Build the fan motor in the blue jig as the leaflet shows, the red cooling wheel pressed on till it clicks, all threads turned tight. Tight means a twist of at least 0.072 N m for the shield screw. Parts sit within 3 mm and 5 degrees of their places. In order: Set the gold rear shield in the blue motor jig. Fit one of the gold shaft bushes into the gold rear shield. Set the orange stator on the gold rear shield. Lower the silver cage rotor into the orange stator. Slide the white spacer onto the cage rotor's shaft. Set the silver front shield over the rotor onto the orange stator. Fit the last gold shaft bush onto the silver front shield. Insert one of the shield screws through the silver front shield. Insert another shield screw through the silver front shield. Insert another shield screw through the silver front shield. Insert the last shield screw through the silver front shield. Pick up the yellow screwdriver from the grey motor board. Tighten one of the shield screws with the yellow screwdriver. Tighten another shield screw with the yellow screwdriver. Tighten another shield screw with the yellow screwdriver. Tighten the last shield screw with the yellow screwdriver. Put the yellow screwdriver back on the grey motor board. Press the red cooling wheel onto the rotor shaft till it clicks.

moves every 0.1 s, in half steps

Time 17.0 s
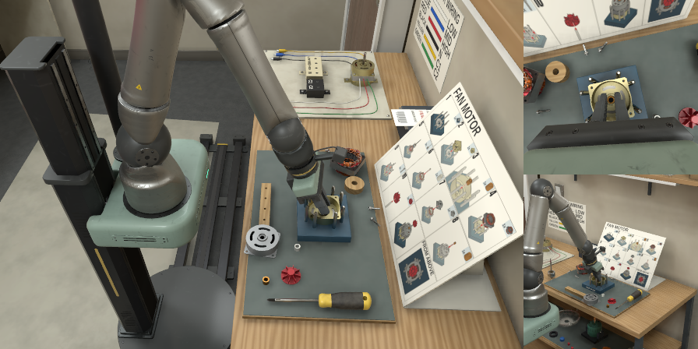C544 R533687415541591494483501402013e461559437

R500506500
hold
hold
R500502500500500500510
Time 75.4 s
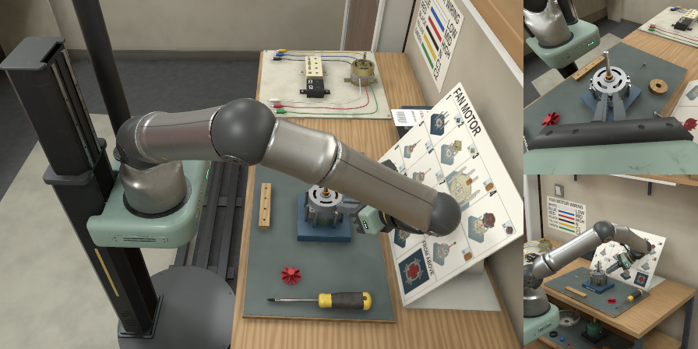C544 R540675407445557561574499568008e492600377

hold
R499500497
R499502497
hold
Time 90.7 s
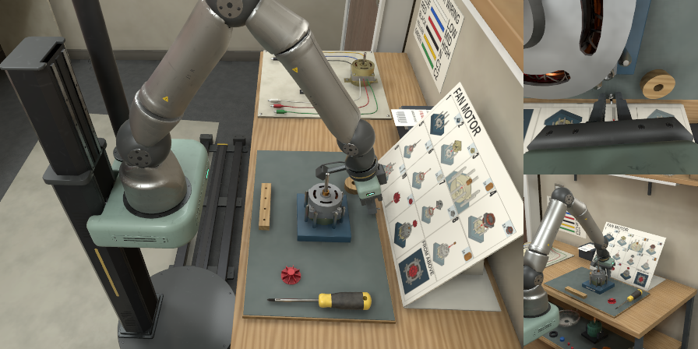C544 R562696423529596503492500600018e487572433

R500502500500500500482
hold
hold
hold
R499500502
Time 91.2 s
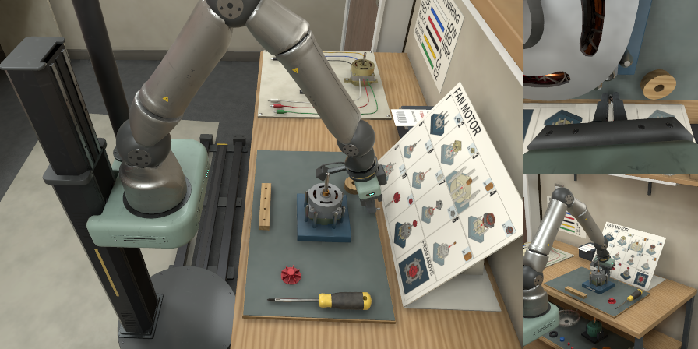C544 R562696423529596502492500600008e487572433

R499486502
R500466500
R500436500496496501500
R500414500487486502500
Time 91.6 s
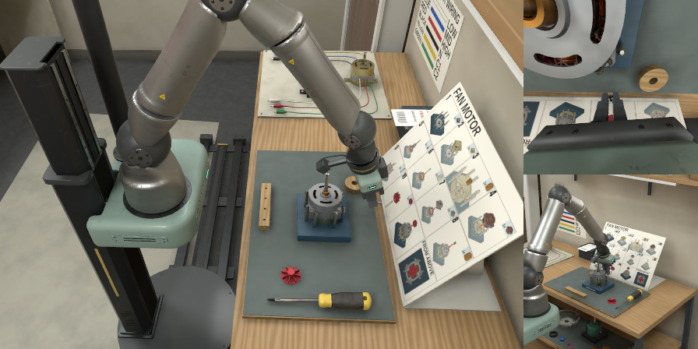C544 R562689423529596502491501600008e482568435

R499410497470468502500
R498422495452448504500
R498448495443438505500
R495472496440436506500
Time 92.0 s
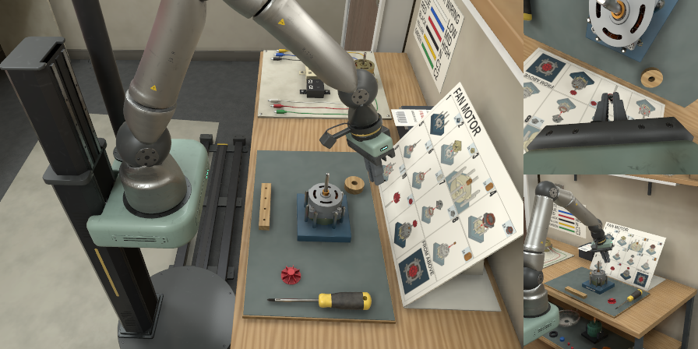C544 R561672423530594482457530585008e472564443

R489486496440436508500
R477490498438436512500
R464492500438440518500e472496537
R451492500438444525500
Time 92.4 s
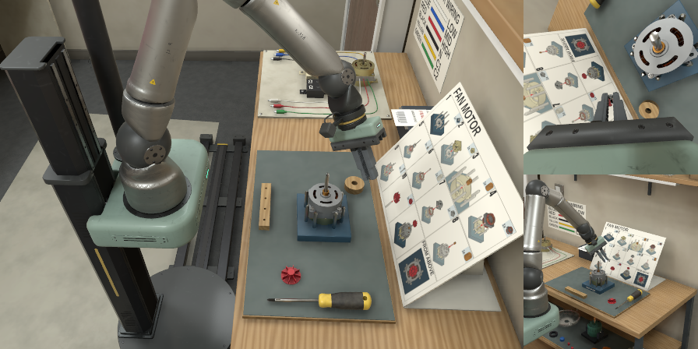C544 R556669422536582456422553535008e466563452

R439492499437446528500
R427492502435448532500
R416492502435452534500
R413494501434456536500
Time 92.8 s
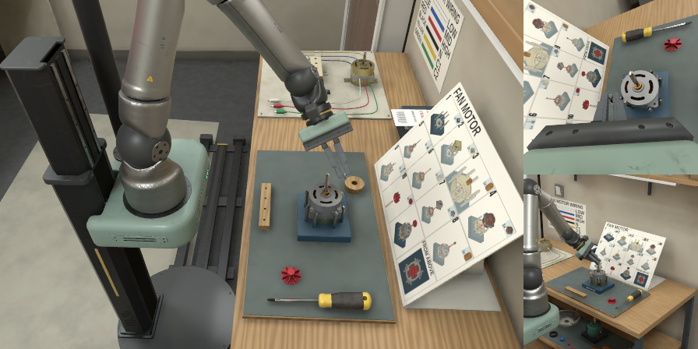C544 R543668422540567438409539483008e458561456

R415502501437460535500
R425514503442464530500
R454526503465480519500
R485532499489496507500
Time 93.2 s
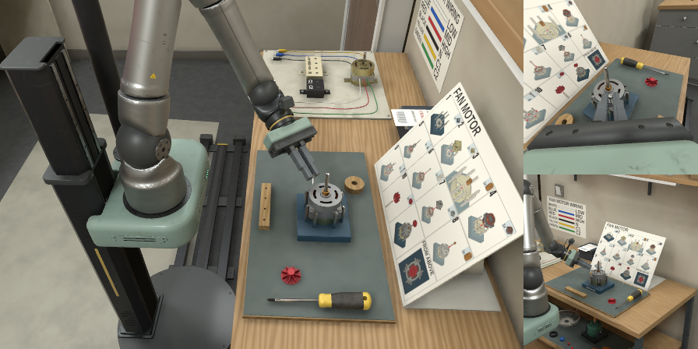C544 R525670423547546425415500447008e456563463

R499524497
hold
hold
hold
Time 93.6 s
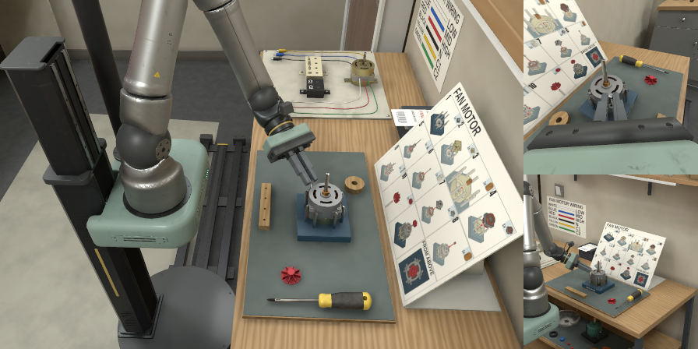C544 R525673423547546424415500447008e458564466

hold
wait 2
R501504503505500498500
R501508503510502495500
R499508502
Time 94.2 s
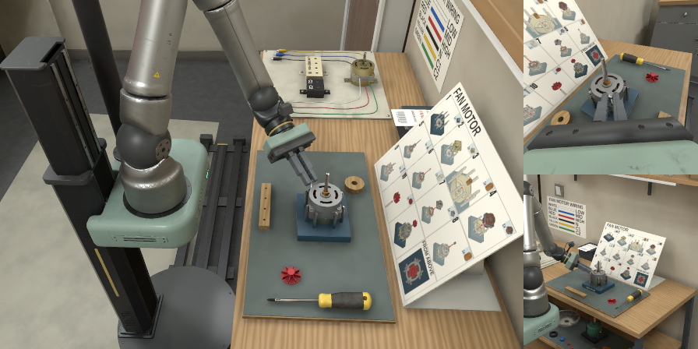C544 R525674423547548426415503448008e458564466

R500506500
R500504500
hold
hold
R502502501
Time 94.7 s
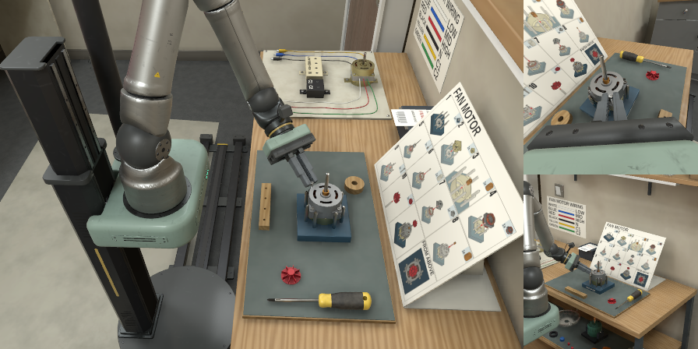C544 R525675423547548426415504448008e459565466

hold
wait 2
R500502500
hold
hold
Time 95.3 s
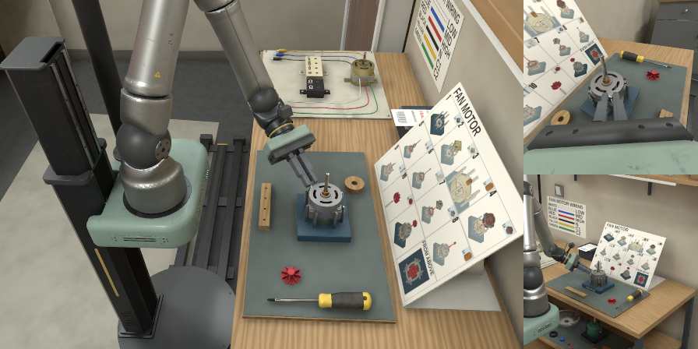C544 R525675423547548426415504448008e459565467

R500506500
R500508500
R500510500
R500510500502500501510
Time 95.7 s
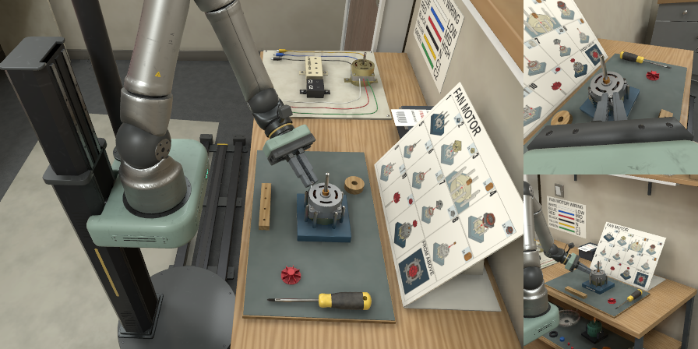C544 R525675423547547425415504448008e459565468

R500510500504500501507
R501500498
R497482501
R497464501501500503500
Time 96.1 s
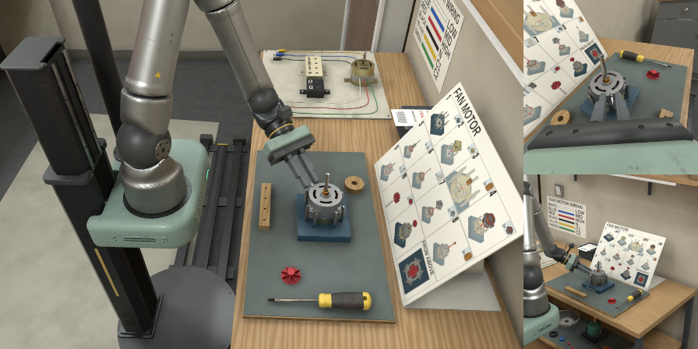C544 R525675423547548426414504448015e458564466

R502436494502498507500
R507416479505496515533
R513416458511492529500
R519426441514488543500
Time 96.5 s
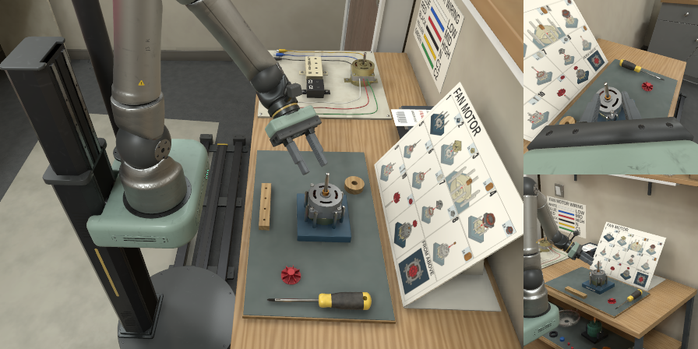C544 R527658419543558430416496445048e445556442

R524446432516484550500
R526468433516484550500
R526478433516484550500
R524484432518482551500
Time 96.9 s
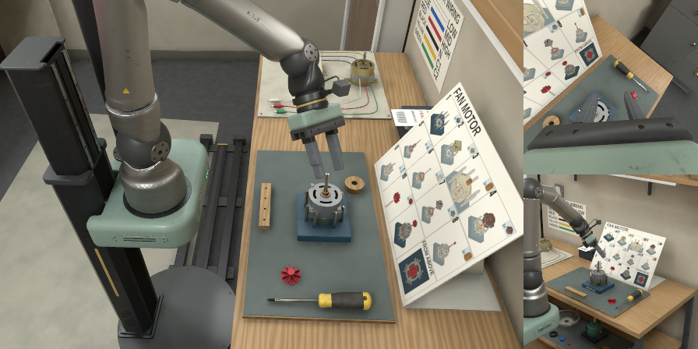C544 R532649404523579443429474435048e442555433

R524490434519480547500
R526496435520480545500
R525502430526478546500
R528510427535474544500
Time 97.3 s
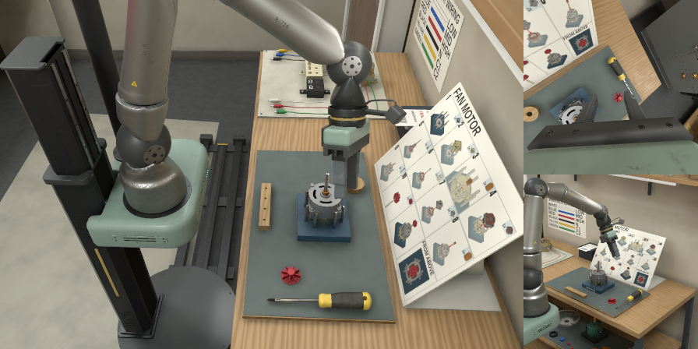C544 R537648389499592460451465420048e460559441

R528516421540472542500
R530534417545468541500
R531554413546468542500
R528578423542472538500
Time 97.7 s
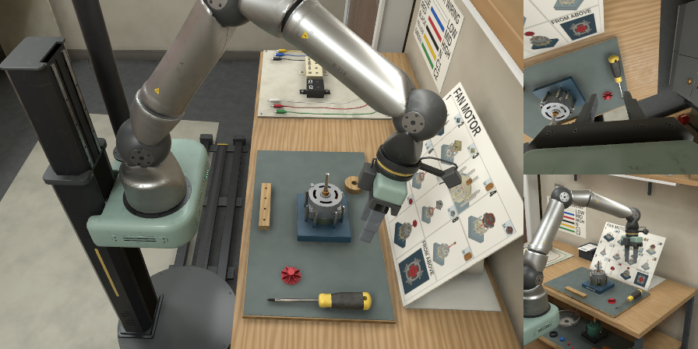C544 R544655371474596489481483403048e490574430

R520598439533478531500
R512606460520484520500
R508604477511492510500
R499580491
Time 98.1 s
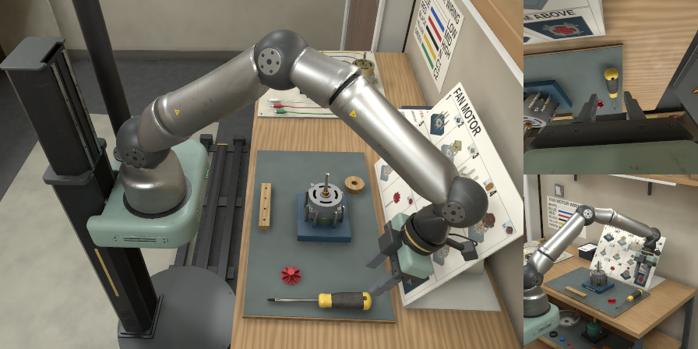C544 R548678361458591502494500400048e508594415

R492554497500498500500
R494524500
R500506500
hold
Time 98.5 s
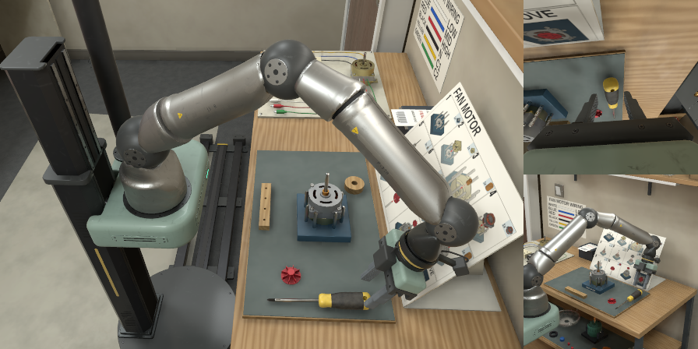C544 R547685360458591502495500400048e509596414

hold
R500500500
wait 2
R494512500
R485526499500502500500
R481538500
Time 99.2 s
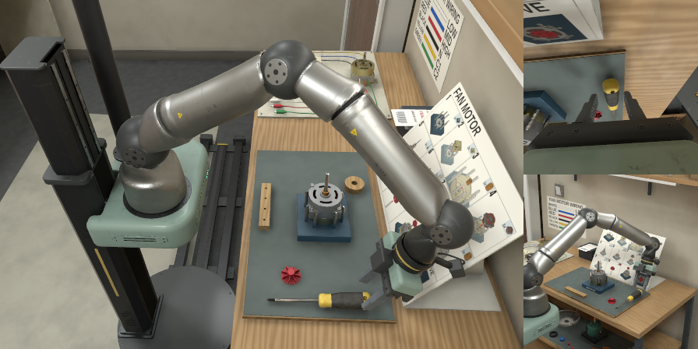C544 R546687360458591502495500400048e509596414

R481542500
R483534500
R487524500
R494512500
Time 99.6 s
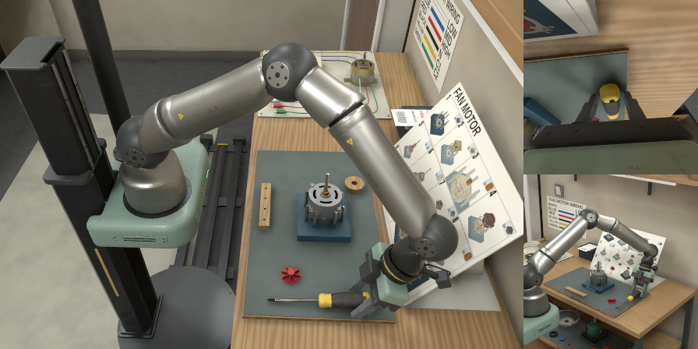C544 R541695360458591502494500400048e510597414

R500504500500500500497
hold
R500500500500500500497
hold
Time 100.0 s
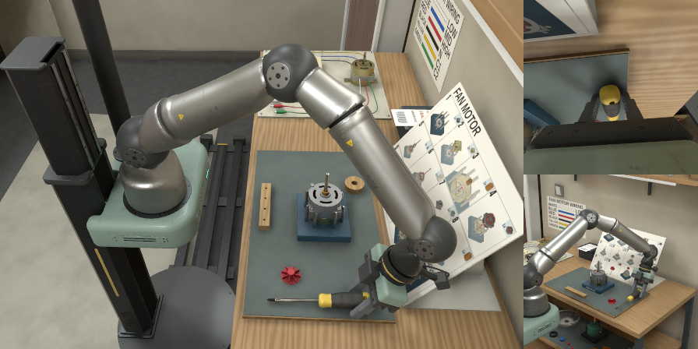C544 R541696360458591502494500400042e510597414

R500500500500500500497
hold
R500500500500500500497
hold
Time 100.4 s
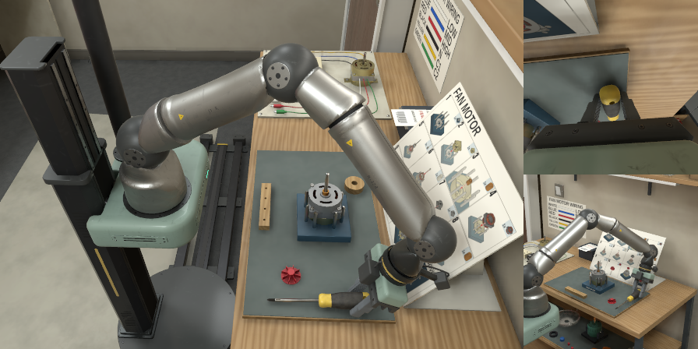C544 R541696360458591502494500400036e510597414

R500500500500500500497
hold
R500500500500500500497
hold
R500498500
R500484500
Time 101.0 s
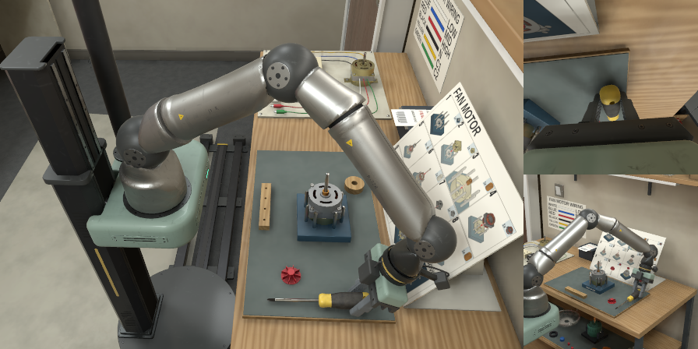C544 R541696360458591502494500400033e510597414

R501466503
R512442515499500496500
R525424530500500489500
R543424552499500480500
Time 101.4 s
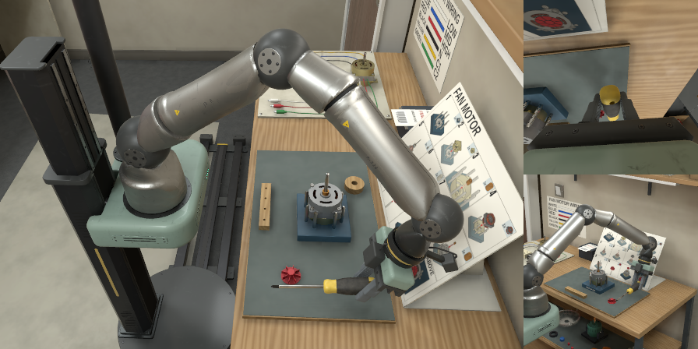C544 R544684364462592502494500400033e505590416

R559434572499500472500
R571446587500500466500e461450550
R574456590498500463500e463456550
R578464592498500463500e462462546
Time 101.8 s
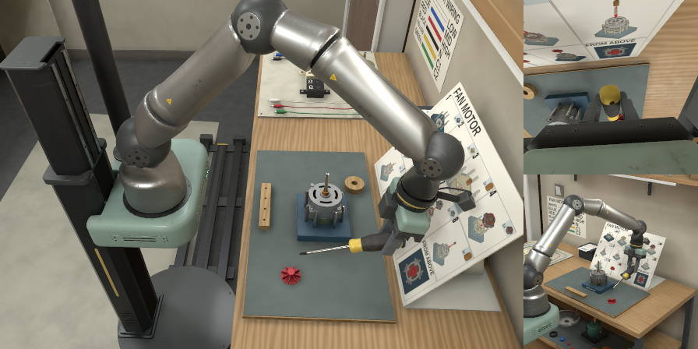C544 R559672382486599501494500400033e497579427

R579466594499500461500
R579468594497500461500
R577472593497500461500
R568484588500498466500
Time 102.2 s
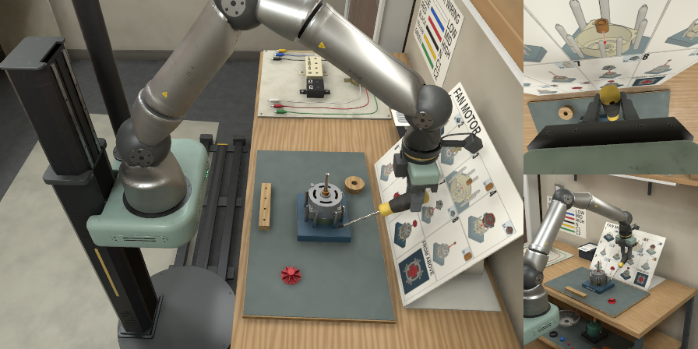C544 R574665400512599499494500400033e490573435

R554496575500498470500
R514508545500500483500
R474510514
R456496499501500504500
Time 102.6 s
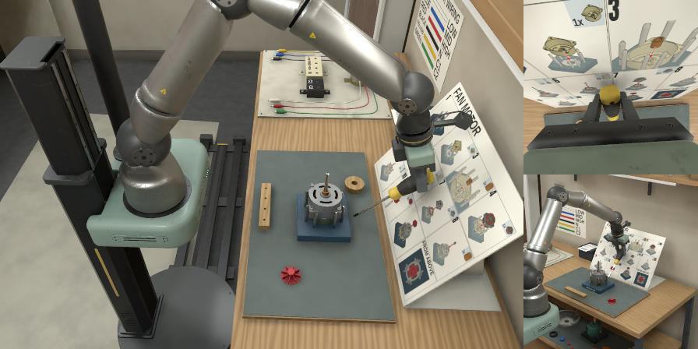C544 R580665413529596499495500400033e485570439

R451478500500500511500
R446468502501500515500
R444466503500500517500
R439468504501500520500
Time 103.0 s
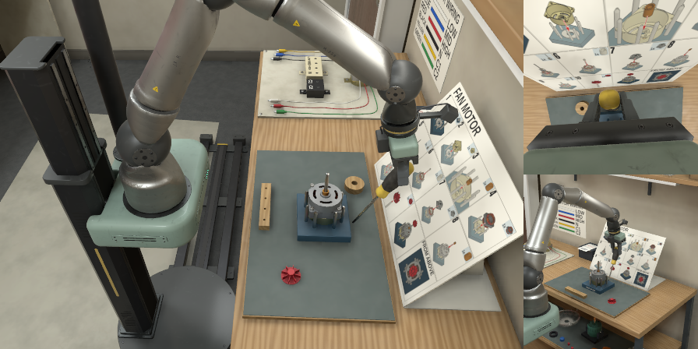C544 R569659414520598499495500400033e478566439

R437472503501500522500
R435478502501500522500
R435484504501500520497
R442490502500500517500
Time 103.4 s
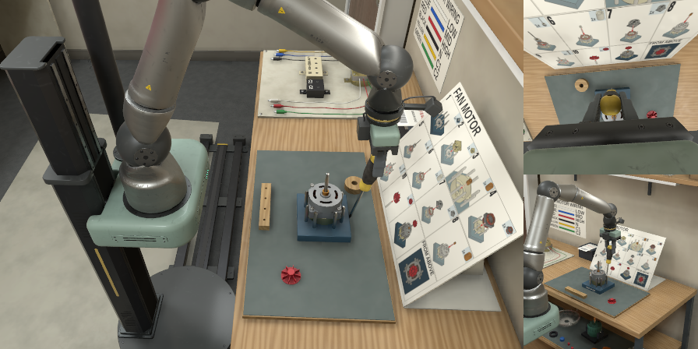C544 R555654414506600500495500400032e471562438

R457496502500500513500
R478498501
R492500499501500504500
hold
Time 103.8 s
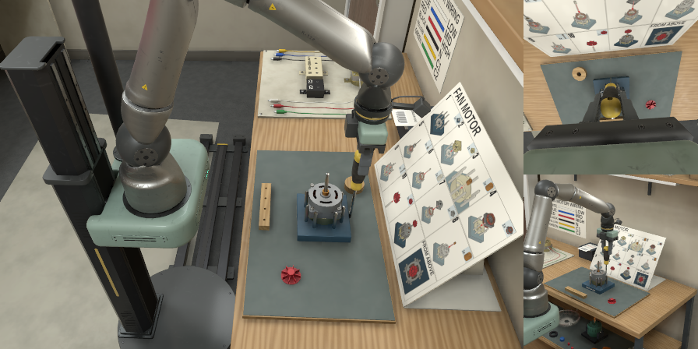C544 R549654415500600500495500400032e468561438

R500500500
R500498500499500502490
R500498500499500502490
R500498500500500500490
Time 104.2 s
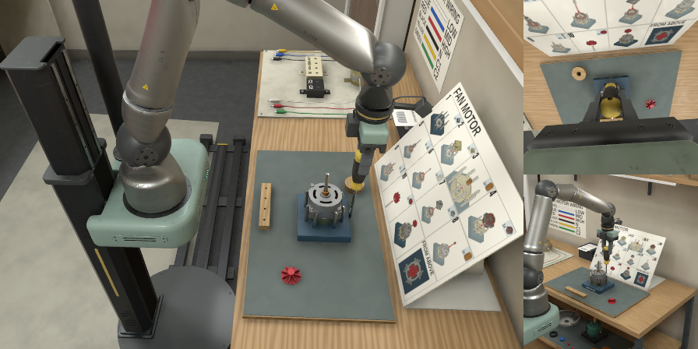C544 R549654414499600500495500400031e468562438

R502490501
R506478500
R509456499
R506436500
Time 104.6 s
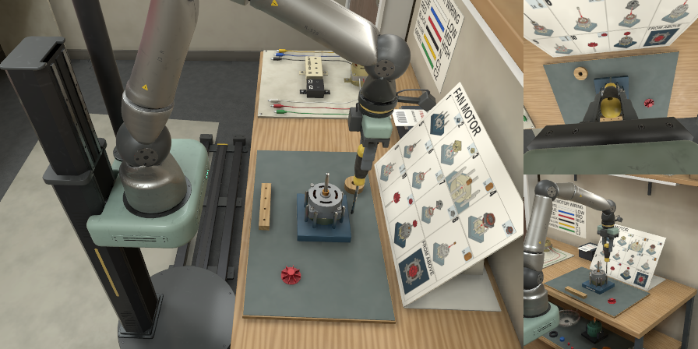C544 R550648414499600500495500400031e468561438

R502430501
R500432500
R500448500
R500468500e496500505
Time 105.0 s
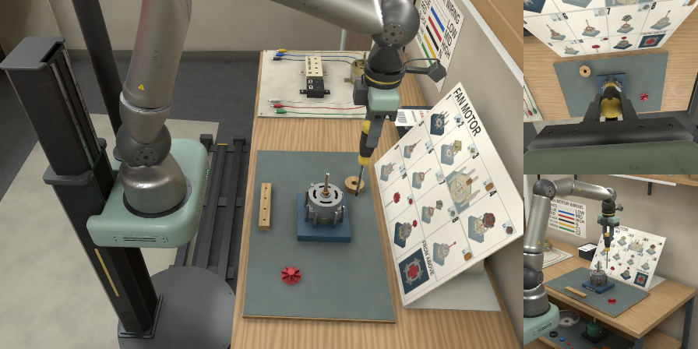C544 R550634415499600500495500400031e464560437

R500486500
hold
hold
hold
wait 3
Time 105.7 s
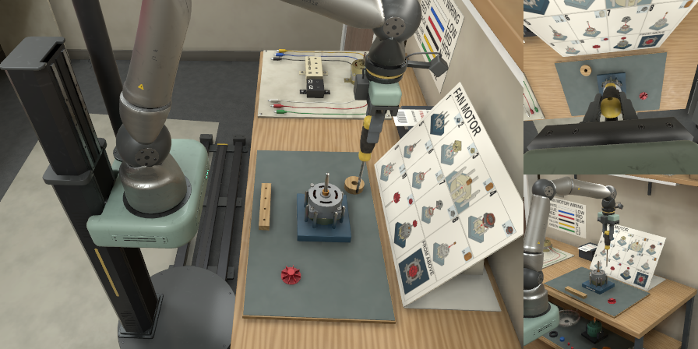C544 R550633415499600500495500400031e464560438

R500492500500492500500
R497486503501484498500
R482484515501488498500
R465486528500494500500
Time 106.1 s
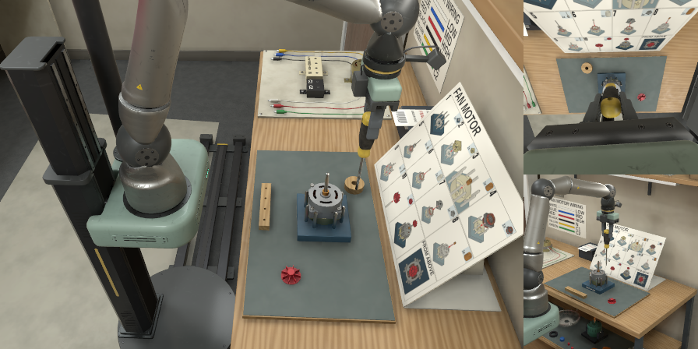C544 R548630416500600500502500400031e461559437

R450490539500492500500
R438498544500488500500
R429502527500482500500
R428504506499478502500
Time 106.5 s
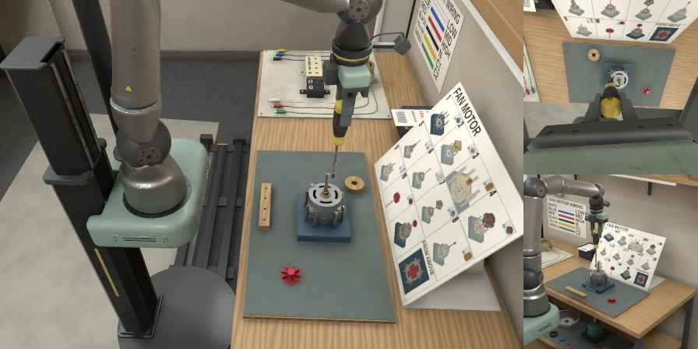C544 R535630424501600500512500401031e446556434

R443502492501480503500
R463502491502486501500
R481502493
R492500497499498502500
